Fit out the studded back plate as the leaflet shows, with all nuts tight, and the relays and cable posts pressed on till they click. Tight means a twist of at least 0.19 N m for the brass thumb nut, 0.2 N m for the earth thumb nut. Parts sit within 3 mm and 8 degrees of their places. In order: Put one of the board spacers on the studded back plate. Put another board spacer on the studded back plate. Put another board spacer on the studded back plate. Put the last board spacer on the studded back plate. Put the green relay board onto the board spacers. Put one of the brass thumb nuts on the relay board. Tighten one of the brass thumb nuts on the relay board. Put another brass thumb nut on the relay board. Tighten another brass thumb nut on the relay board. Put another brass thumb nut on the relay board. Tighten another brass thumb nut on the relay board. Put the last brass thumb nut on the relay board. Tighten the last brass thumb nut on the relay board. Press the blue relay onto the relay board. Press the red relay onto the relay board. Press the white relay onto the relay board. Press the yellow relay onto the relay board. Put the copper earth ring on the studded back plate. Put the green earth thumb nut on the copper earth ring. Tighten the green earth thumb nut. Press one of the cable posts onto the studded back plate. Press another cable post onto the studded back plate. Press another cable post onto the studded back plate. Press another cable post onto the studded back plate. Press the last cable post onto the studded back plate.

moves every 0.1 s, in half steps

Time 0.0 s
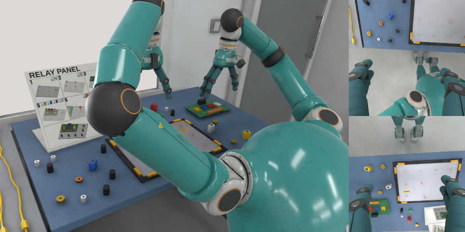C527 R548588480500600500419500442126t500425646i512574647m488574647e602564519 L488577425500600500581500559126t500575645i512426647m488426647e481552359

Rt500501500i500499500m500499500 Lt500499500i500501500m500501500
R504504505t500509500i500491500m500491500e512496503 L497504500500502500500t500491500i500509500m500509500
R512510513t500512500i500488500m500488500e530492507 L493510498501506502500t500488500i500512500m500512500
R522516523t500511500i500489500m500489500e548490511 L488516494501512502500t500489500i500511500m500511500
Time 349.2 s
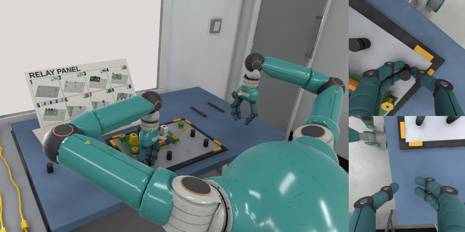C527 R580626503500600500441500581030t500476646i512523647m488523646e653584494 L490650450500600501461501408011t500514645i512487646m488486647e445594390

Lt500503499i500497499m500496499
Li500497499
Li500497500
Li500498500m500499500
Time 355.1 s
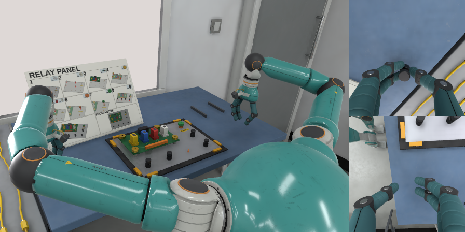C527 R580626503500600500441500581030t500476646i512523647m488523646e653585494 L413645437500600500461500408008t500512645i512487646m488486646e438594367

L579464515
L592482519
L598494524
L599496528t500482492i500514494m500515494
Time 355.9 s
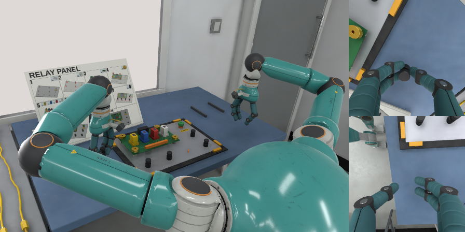C527 R580626503500600500441501581030t500476646i512523647m488523646e653584494 L451639447499600500461500408009t500512645i512487646m488486646e440590375

L595498539
L595498539
L596498541
L596500541e529496568
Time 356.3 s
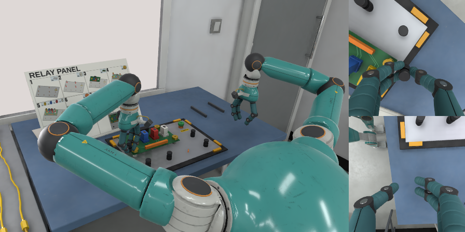C527 R580626503500600500441500581030t500476646i512523647m488523646e653584494 L475639456500600500461500408009t500512645i512487646m488486646e445591389

L594498542e535494569
L593498540e540492570
L594498542e546494571
L594498542e552494569
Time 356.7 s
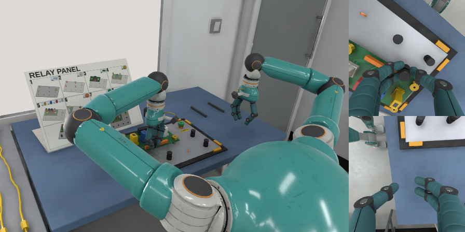C527 R580626503500600500441501581030t500476646i512523647m488523646e653584494 L496638465500600500461500408009t500512645i512487646m488486646e454589405

L595500539
L595500539
L591502537
L581508531
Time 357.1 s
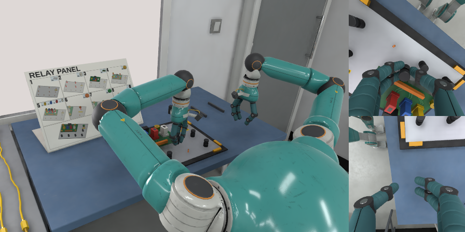C527 R580626503500600500441500581030t500476646i512523647m488523646e653584494 L515639473500600500461500408009t500512645i512487646m488486646e467589419

L553518520
L524524509
L508516504
hold
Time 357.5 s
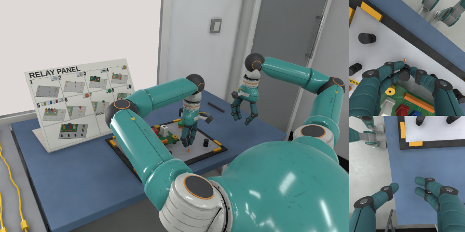C527 R580626503500600500441500581030t500476646i512523647m488523646e653584494 L525642477500600500461500408009t500512645i512487646m488486646e473591424

L500500500
hold
hold
L503502498
L508502497
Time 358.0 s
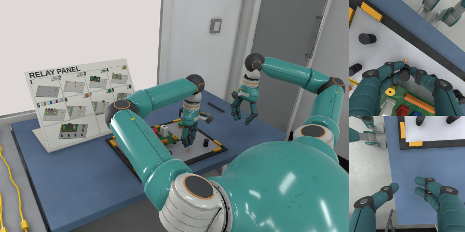C527 R580626503500600500441500581030t500476646i512523647m488523646e653584494 L525643477500600500461500408009t500512645i512487646m488486646e473591423

L510504497
L509506498
L506510498
L503510498e500498500
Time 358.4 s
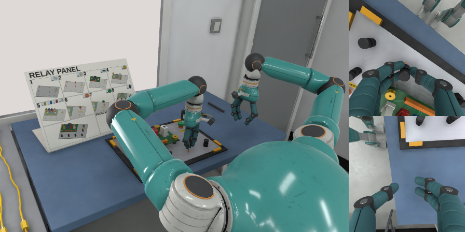C527 R580626503500600500441500581030t500476646i512523647m488523646e653584494 L527644476500600500461500408009t500512645i512487646m488486646e473591424

L502510499
L500510500
L500512500
L500512500
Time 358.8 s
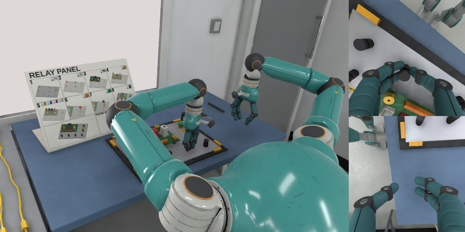C527 R580626503500600500441500581030t500476646i512523647m488523646e653584494 L527646476500600500461500408009t500512645i512487646m488486646e473592424

L500510500
L500512500t500484493i500514495m500515494
L500512500t500485494i500513495m500514494
L500512500
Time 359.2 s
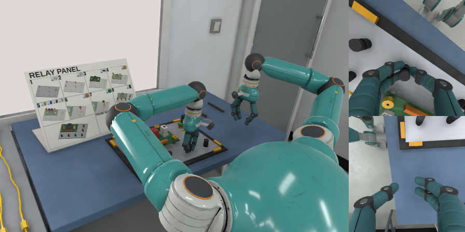C527 R580626503500600500441500581030t500476646i512523647m488523646e653584494 L527649476500600500461500408009t500513645i512487646m488486646e473593424

L500512500
L500510500
L500508500t500483492m500514494
Lt500481491i500515494m500516494
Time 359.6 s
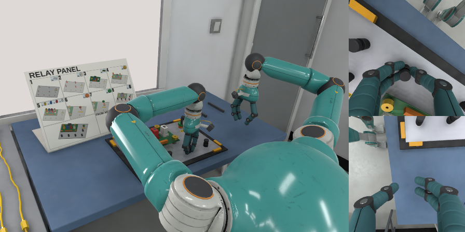C527 R580626503500600500441500581030t500476646i512523647m488523646e653584494 L527650476500600500461500408008t500512645i512488646m488487646e473594424

L499504498t500479489i500516492m500518492
L499502498t500478489i500517492m500519492
L500500500
L500498500
Lt500481491i500515494m500517493
Lt500485493i500512495m500513494
hold
hold
L500496497
hold
Lt500483492i500514494m500516494
L500496500t500480490i500516493m500518492
Lt500478489i500518492m500519492
hold
hold
L500500500m500519491
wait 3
Lt500487494i500511496m500512496
L500496500t500498499i500502499m500502499
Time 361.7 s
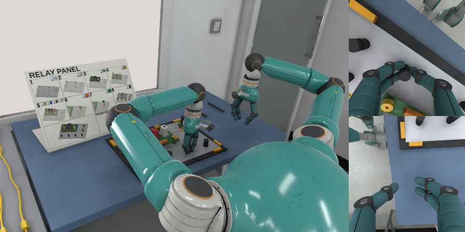C527 R580626503500600500441500581030t500476646i512523647m488523646e653584494 L527650476500600500461500408008t500512645i512488646m488487646e473594424

Lt500501500i500499500m500499500
Lt500502500i500498500m500498500
Lt500503500i500497500m500497500
Lt500505500i500496500m500496500
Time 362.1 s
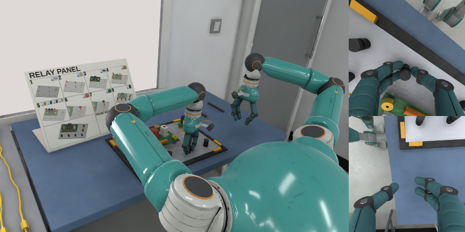C527 R580626503500600500441500581030t500476646i512523647m488523646e653584494 L527649476500600500461500408015t500516646i512484647m488483646e473594424

Lt500505500i500495500m500495500
Li500497500
Lm500499500
Lm500501500
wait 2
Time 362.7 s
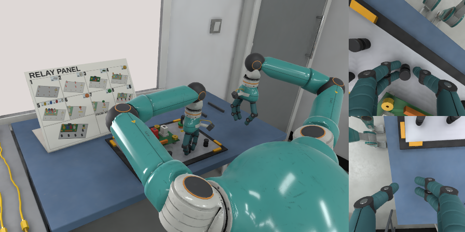C527 R580626503500600500441500581030t500476646i512523647m488523646e653584494 L527649476500600500461500408023t500520646i512481647m488480646e473594424

L500494500
L500480500
L499466498t500507500i500493500m500494500
L495458494t500515500i500485500m500485500
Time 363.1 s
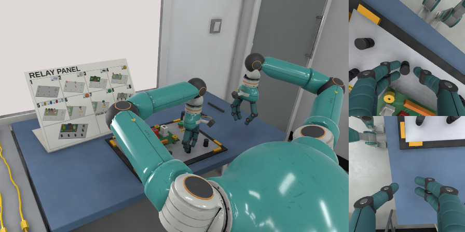C527 R580626503500600500441500581030t500476646i512523647m488523646e653584494 L526644476500600500461500408028t500523646i512478647m488478647e473592424

L486456485t500518500i500482500m500482500
L465460467
L445464451
L434470442e441482442
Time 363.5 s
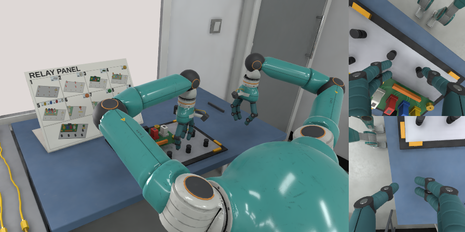C527 R580626503500600500441500581030t500476646i512523647m488523646e653584494 L518636468500600501461501408059t500539646i512463647m488463647e466588418

L430472437
L432472436
L433474438
L435474441
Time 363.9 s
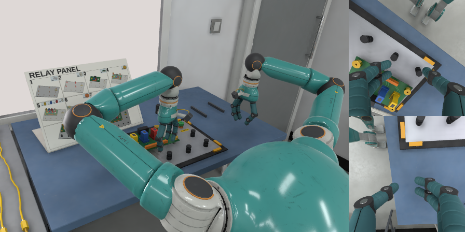C527 R580626503500600500441500581030t500476646i512523647m488523646e653584494 L502629454500600501461501408060t500539646i512462647m488462646e453585402

L445478451
L459486463
L476490478
L490496490
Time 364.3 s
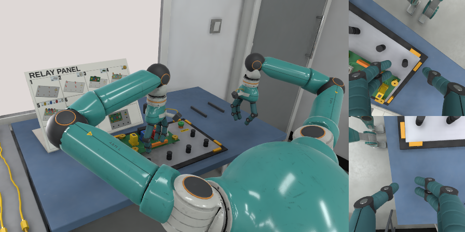C527 R580626503500600500441500581030t500476646i512523647m488523646e653584494 L495626447500600500461501408060t500539646i512462647m488462646e447584392

hold
L500500500
hold
hold
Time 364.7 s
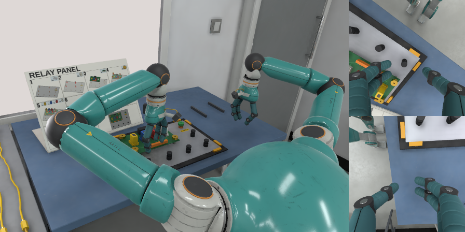C527 R580626503500600500441500581030t500476646i512523647m488523646e653584494 L494626447500600500461500408060t500539646i512462647m488462646e447584391

hold
hold
hold
hold
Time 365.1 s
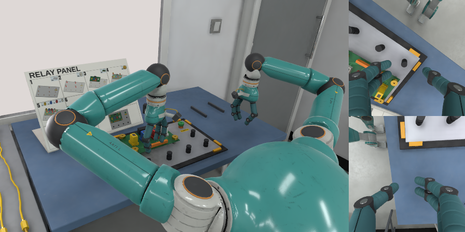C527 R580626503500600500441500581030t500476646i512523647m488523646e653584494 L494626447500600500461500408060t500539646i512462647m488462646e447584392

done
